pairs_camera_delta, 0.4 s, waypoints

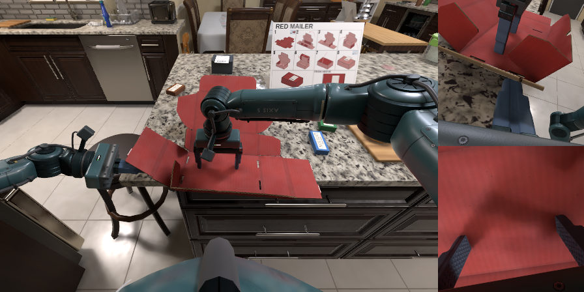R -3 54 554, 0 70 72, -100 -2 2, 100. L -194 59 493, 93 12 34, 17 68 -71, 0. Base. Head 0 43. Camera 1347, 0 -73 -68

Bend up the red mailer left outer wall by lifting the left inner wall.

R: position x=+0 y=+14 z=+7 rotation rx=-0.8 ry=+0.0 rz=-0.2 grip=+1 | L: position x=+37 y=-29 z=-17 rotation rx=-0.7 ry=+2.4 rz=+12.0 | base forward=+0 left=+0 turn_left=+0.0 | head pan=+0.0 tilt=-0.4
